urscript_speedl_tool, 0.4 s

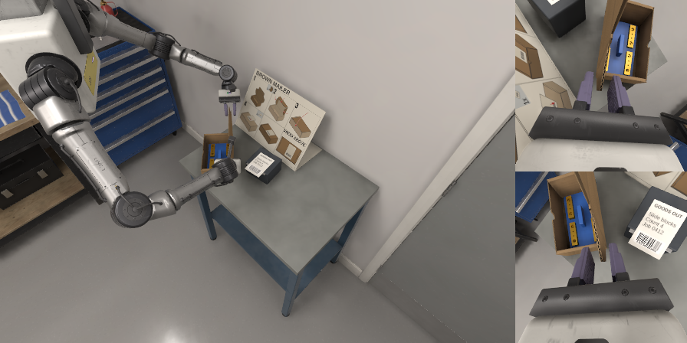R -120 944 765, -1 68 73, 100 1 1, 27. L -133 944 1062, 4 68 -73, -100 0 -6, 26. Base. Camera 1949, -1 79 61, 100 1 0

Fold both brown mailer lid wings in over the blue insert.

speedl(in_tool([0.000, 0.000, 0.000, -0.02, 0.00, 0.02]), a=5) # right
rq_move(255) # right
speedl(in_tool([-0.001, -0.001, 0.000, 0.00, 0.00, 0.00]), a=5) # left
rq_move(255) # left
set_base([0.000, 0.000, 0.000])
